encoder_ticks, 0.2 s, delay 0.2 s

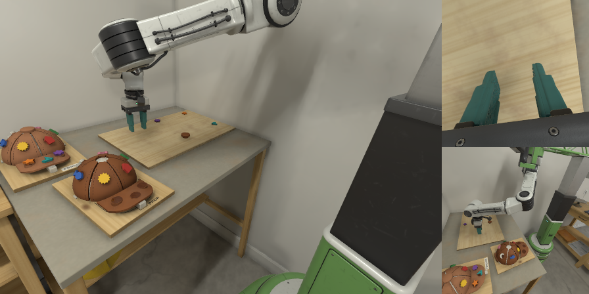R joints -80 72 106 87 -72 -74 -19, 725 250 928, 0 1 -100, -13 99 1, 41. Torso joints 581. Base. Camera -128 496 1304, 69 -56 -47, -59 -80 8
1134,2866,3255,3033,1232,1208,1834,41,581,0,0,2048

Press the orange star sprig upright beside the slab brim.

1281,2849,3224,3002,1238,1189,1787,41,580,0,0,2048
